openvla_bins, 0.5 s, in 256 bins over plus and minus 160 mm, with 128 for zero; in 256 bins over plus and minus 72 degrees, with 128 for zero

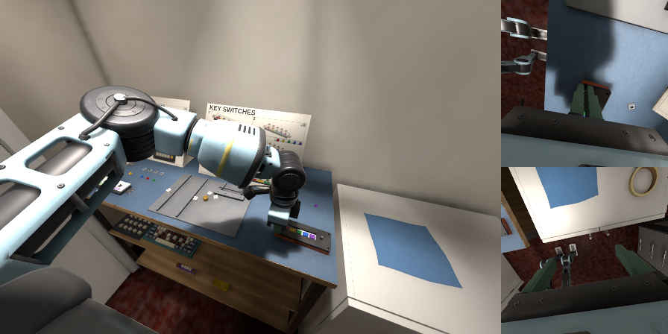R 454 168 225, 0 80 60, 95 19 -25, 110. L 80 176 487, 0 80 60, 33 -56 76, 5. Base. Camera 470, 0 -80 -60

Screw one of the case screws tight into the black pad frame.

128 128 128 128 128 128 255 128 128 128 128 169 159 0 128 128 128
